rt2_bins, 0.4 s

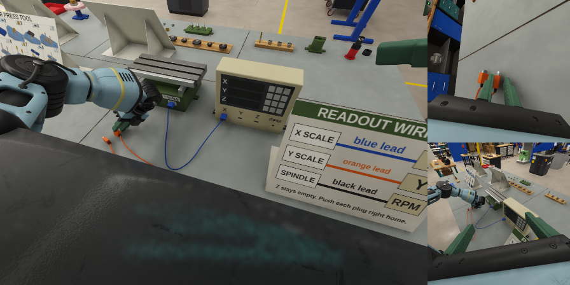R 354 -125 492, 52 73 -44, 85 -50 16, 110. L 417 527 28, -40 64 -66, 71 -24 -67, 22. Base. Head 18 54. Camera 79 22 575, 57 18 -80, 30 -95 0

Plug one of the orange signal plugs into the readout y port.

0 128 128 128 128 128 128 0 134 126 128 116 95 129 204 128 128 128 128 128
